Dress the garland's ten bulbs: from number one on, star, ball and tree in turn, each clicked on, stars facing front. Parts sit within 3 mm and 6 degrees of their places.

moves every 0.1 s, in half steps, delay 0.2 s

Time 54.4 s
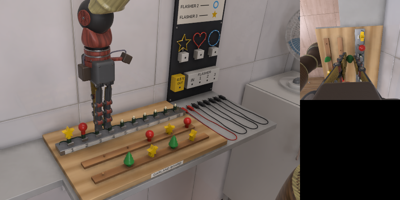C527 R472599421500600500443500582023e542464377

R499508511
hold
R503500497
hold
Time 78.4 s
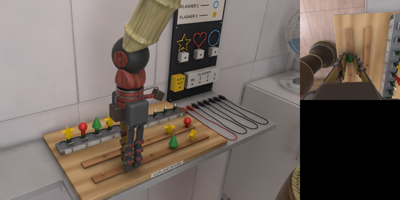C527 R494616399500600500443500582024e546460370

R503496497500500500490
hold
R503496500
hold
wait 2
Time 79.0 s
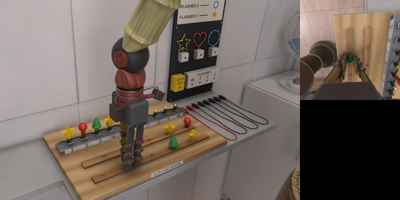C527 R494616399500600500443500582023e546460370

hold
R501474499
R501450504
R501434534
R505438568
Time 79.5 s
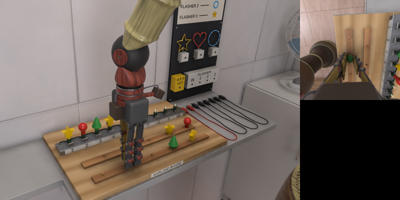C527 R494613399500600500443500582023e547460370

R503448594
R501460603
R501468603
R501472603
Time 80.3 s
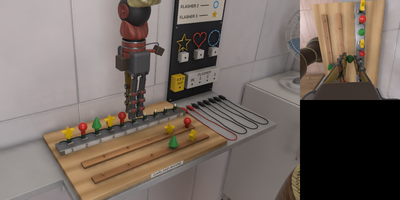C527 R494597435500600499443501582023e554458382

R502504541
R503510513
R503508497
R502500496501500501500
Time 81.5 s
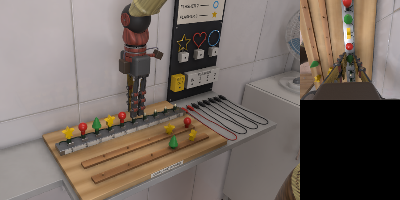C527 R495606448500600500443500582023e551467392

R501504499
hold
hold
hold
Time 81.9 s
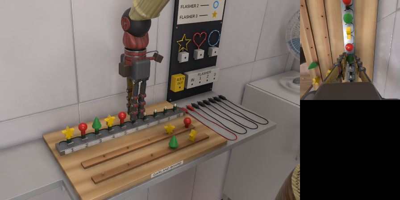C527 R495608448500600500443500582024e551468393

R504512499
R504528499
R503528497
R501524499
R501510499
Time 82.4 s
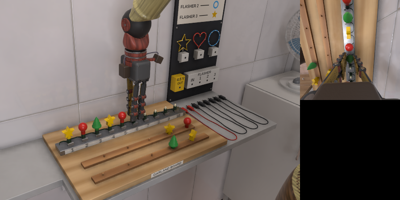C527 R495609448499600500443499582025e550469393

R503494497
R503490497
hold
hold
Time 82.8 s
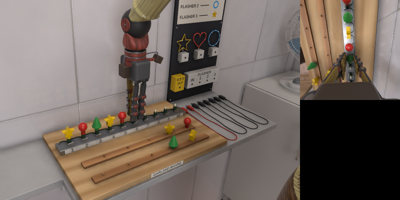C527 R495609448500600500443500582025e550470393

R501490499500500500517
hold
hold
hold
hold
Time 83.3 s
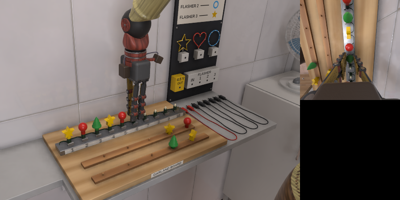C527 R495609448499600501443499582025e551469393

hold
R504500499
hold
hold
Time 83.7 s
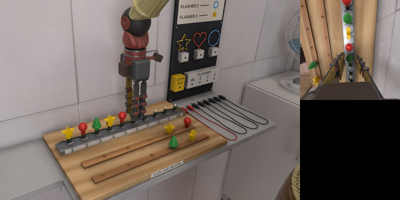C527 R494608448499600500443499582042e551468393

hold
R503454497
R510420496500502500500
R542422487501514501500
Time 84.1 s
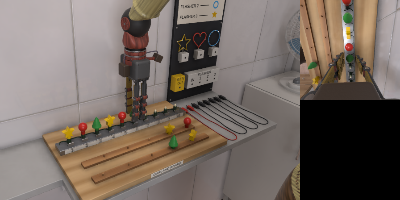C527 R495608448500600500443500582042e551469393

R587464471500528500488
R608496465497536500500
R607510467497538500500
R592518471499538499500
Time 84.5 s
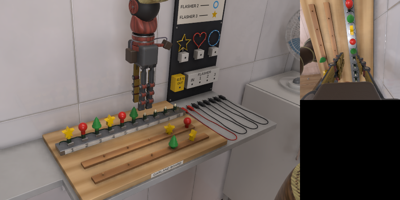C527 R502597446499600501451499587042e559459387

R574520475500536497500
R543518486500522497500
R517516493499508499500
R503508500
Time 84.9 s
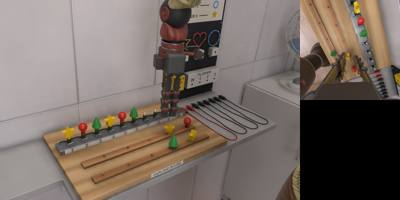C527 R521600440499600500475499597030e567454385

hold
hold
hold
hold
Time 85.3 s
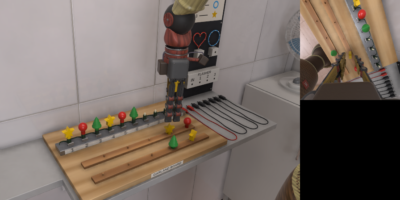C527 R523603439499600500479500598030e567455386

R503532500
R503564500
R504570499500502500500
R503542500
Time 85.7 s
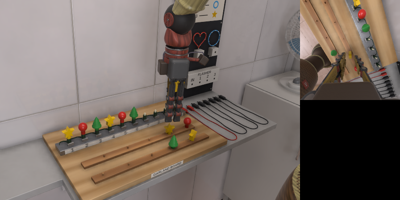C527 R523604439499600500479500598030e567455387

R501514499
R504502496
hold
R503498500500500500470
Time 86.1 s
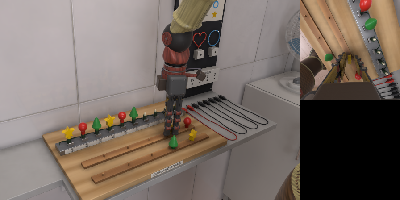C527 R523615439499600500480500598030e563461391

hold
hold
R503496497
hold
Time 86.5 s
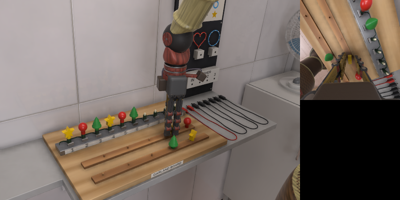C527 R523615439499600500480500598030e563462391

hold
hold
hold
hold
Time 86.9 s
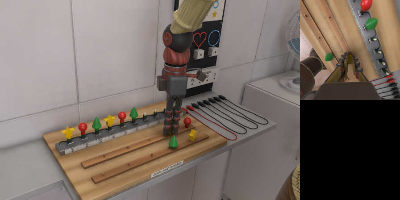C527 R523615439499600500480500598012e563461391

hold
hold
hold
R501474499500492500500
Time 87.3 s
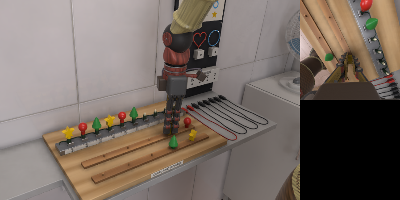C527 R523615439499600500480500598011e563461391

R499450501500484500500
R481426517501478501500
R458422534500472500500
R436432552500468500500
R426452558499468499500
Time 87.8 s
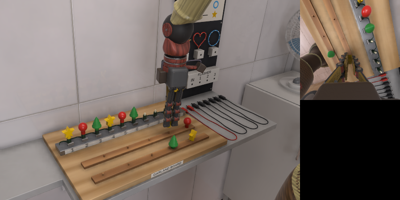C527 R522607440499600500471499596011e565457388

R430472554500468500500
R445486544501470501500
R470500524503480503500
R493508507
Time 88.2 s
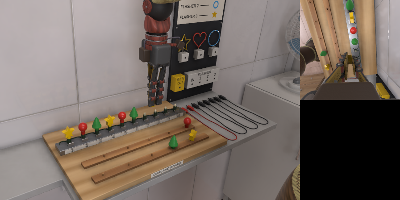C527 R508597451500600499450501587011e561460391

R501506499
hold
hold
R501520499
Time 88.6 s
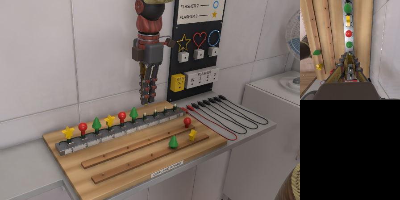C527 R504598455499600501443499582011e558462393

R503540497
R503542497
R503524500500500500500
R504512499
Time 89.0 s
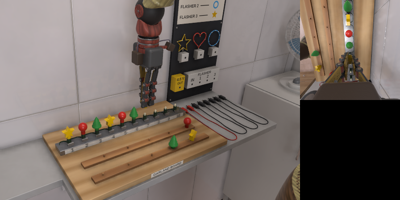C527 R504602454500600500443500582011e557465394

R504508499
R501504499
hold
hold
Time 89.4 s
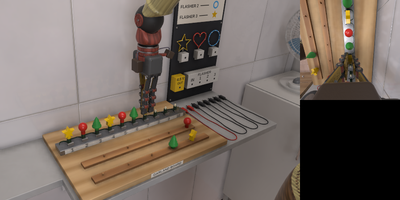C527 R504607455500600500443500582011e556467396

hold
R503512500
R501528499
R503528497
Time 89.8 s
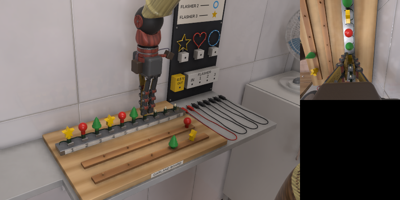C527 R503608455500600500443500582011e555468396

R501524499
R501510499
R501494499
R501492499
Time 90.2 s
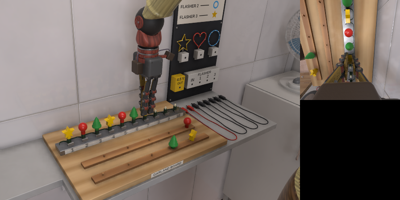C527 R504608455499600500443499582011e555469397

hold
R501490499
hold
R501490499500500500519
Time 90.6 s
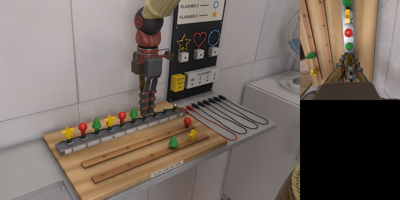C527 R504608455500600500443500582011e555468396

hold
hold
hold
hold
hold
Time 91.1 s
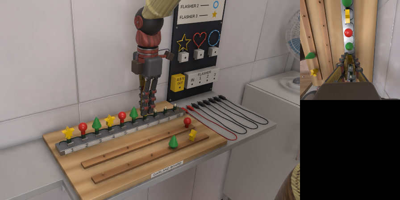C527 R504608455500600500443500582011e555468396

hold
hold
hold
hold
